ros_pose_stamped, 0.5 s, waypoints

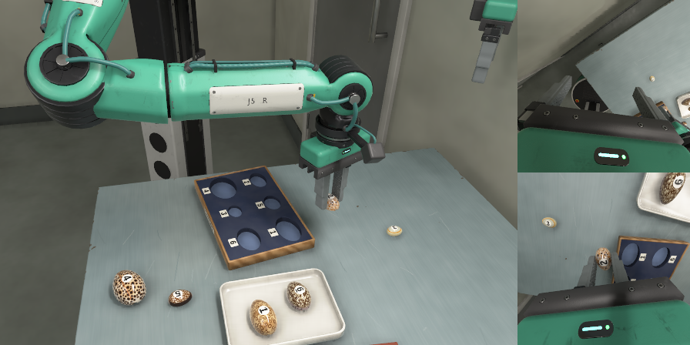R 486 -312 937, 0 0 -100, -42 -91 0, 26. L 651 -14 1108, 0 0 -100, 0 -100 0, 110. Camera 682 -893 1412, -41 71 -58, 87 50 0
right_pose: {position: {x: 0.4864, y: -0.3120, z: 0.9369}, orientation: {x: 0.976, y: -0.216, z: 0.001, w: 0.001}}
right_gripper: {position: 0.0265}
left_pose: {position: {x: 0.6512, y: -0.0139, z: 1.1081}, orientation: {x: -1.000, y: 0.000, z: 0.001, w: 0.001}}
left_gripper: {position: 0.1100}

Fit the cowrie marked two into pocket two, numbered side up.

right_pose: {position: {x: 0.3475, y: -0.2633, z: 0.9319}, orientation: {x: 0.951, y: -0.308, z: -0.001, w: 0.000}}
right_gripper: {position: 0.0205}
left_pose: {position: {x: 0.6509, y: -0.0140, z: 1.1083}, orientation: {x: -1.000, y: 0.000, z: 0.000, w: 0.001}}
